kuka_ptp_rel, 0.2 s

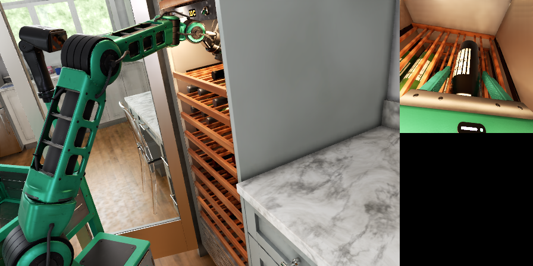R joints -62 29 24 66 43 25 -8, 626 703 285, 58 58 -57, 71 -71 0, 100. Camera 848 -366 492, -39 84 -38, 92 35 -16

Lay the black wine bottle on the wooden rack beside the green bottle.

PTP_REL {A1 -0.20, A2 -1.17, A3 0.05, A4 0.39, A5 0.50, A6 0.76, A7 -0.14}
